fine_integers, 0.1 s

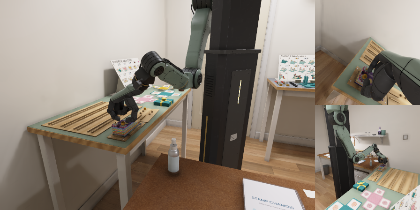R -51 516 63, 0 2 -100, 79 62 1, 13, tips 22 34 129, 23 78 130, 8 53 87, -14 48 78. Base. Camera -705 721 342, 84 -46 -30, -49 -87 -1
-5084,51645,6339,-13748,-28217,-251,1256,2161,3383,12882,2342,7846,13004,789,5252,8734,-1377,4844,7798,0,0,0

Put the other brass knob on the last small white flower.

-2633,49559,7247,-13756,-28226,-227,1257,2169,3399,12879,2336,7860,13010,742,5272,8891,-1377,4850,7909,4,-1,-4
